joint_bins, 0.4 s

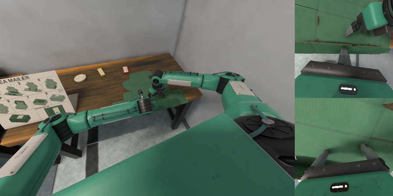R joints 57 51 -77 98 68 -80 33, 560 -298 795, 0 0 -100, 23 -97 0, 109. L joints 61 1 -94 98 32 -75 90, 474 -201 839, 43 -32 -85, -26 -94 22, 0. Torso joints 661. Base. Head -24 52. Camera 119 -31 1445, 56 -25 -79, -40 -91 0

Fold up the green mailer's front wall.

128 128 128 128 128 128 128 255 130 130 134 119 147 133 116 0 129 128 128 128 128 128
